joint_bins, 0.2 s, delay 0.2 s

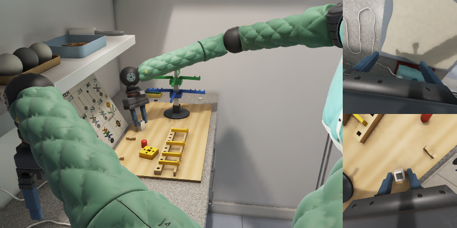R joints 68 55 -83 79 -88 83 -121, 810 -460 51, -21 15 -97, 59 80 0, 40. L joints 70 50 -68 100 78 -98 46, 808 303 244, 0 0 -100, 0 100 0, 110. Torso joints 873. Base. Camera 488 787 642, 13 -91 -40, -99 -14 -2

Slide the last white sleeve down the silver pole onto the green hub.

128 128 128 128 128 128 128 0 128 128 128 128 128 128 128 255 128 128 128 128
